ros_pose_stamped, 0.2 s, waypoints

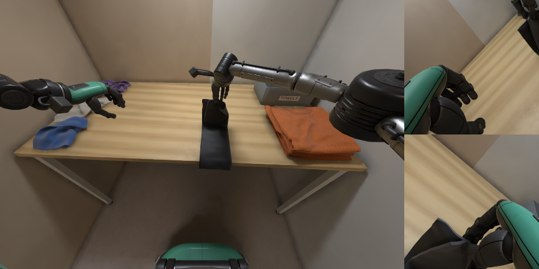R 695 -62 159, 9 0 -100, 99 -5 9, 0, tips 15 38 124, 21 52 126, 6 52 125, -12 47 122, -28 49 109. L 521 294 225, 32 -14 -94, -85 39 -35, 31, tips 15 -24 124, 21 -69 125, 4 -69 125, -13 -70 122, -28 -72 109. Base. Head 0 39. Camera 139 0 499, 69 0 -72, 0 -100 0
right_pose: {position: {x: 0.6954, y: -0.0620, z: 0.1595}, orientation: {x: 0.725, y: 0.687, z: 0.032, w: 0.031}}
right_gripper: {position: 0.0000}
right_thumb: {thumb_x: 0.0154, thumb_y: 0.0384, thumb_z: 0.1243}
right_index: {index_x: 0.0212, index_y: 0.0523, index_z: 0.1261}
right_middle: {middle_x: 0.0064, middle_y: 0.0519, middle_z: 0.1254}
right_ring: {ring_x: -0.0123, ring_y: 0.0474, ring_z: 0.1218}
right_little: {little_x: -0.0280, little_y: 0.0494, little_z: 0.1094}
left_pose: {position: {x: 0.5215, y: 0.2944, z: 0.2250}, orientation: {x: -0.530, y: 0.829, z: -0.147, w: 0.101}}
left_gripper: {position: 0.0306}
left_thumb: {thumb_x: 0.0153, thumb_y: -0.0237, thumb_z: 0.1241}
left_index: {index_x: 0.0206, index_y: -0.0691, index_z: 0.1249}
left_middle: {middle_x: 0.0040, middle_y: -0.0695, middle_z: 0.1250}
left_ring: {ring_x: -0.0128, ring_y: -0.0697, ring_z: 0.1219}
left_little: {little_x: -0.0279, little_y: -0.0722, little_z: 0.1090}
base: {forward: 0.0000, left: 0.0000, turn_left: 0.000}
head: {pan: 0.001, tilt: 0.681}

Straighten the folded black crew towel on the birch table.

right_pose: {position: {x: 0.6690, y: -0.0609, z: 0.1680}, orientation: {x: 0.726, y: 0.687, z: 0.018, w: 0.015}}
right_thumb: {thumb_x: 0.0216, thumb_y: 0.0814, thumb_z: 0.0981}
right_index: {index_x: 0.0186, index_y: 0.0253, index_z: 0.1120}
right_middle: {middle_x: 0.0047, middle_y: 0.0388, middle_z: 0.1182}
right_ring: {ring_x: -0.0123, ring_y: 0.0473, ring_z: 0.1218}
right_little: {little_x: -0.0279, little_y: 0.0493, little_z: 0.1094}
left_pose: {position: {x: 0.5214, y: 0.2944, z: 0.2251}, orientation: {x: -0.530, y: 0.829, z: -0.146, w: 0.101}}
left_gripper: {position: 0.0307}
left_thumb: {thumb_x: 0.0153, thumb_y: -0.0238, thumb_z: 0.1241}
left_index: {index_x: 0.0206, index_y: -0.0692, index_z: 0.1248}
left_middle: {middle_x: 0.0040, middle_y: -0.0694, middle_z: 0.1251}
left_ring: {ring_x: -0.0128, ring_y: -0.0696, ring_z: 0.1220}
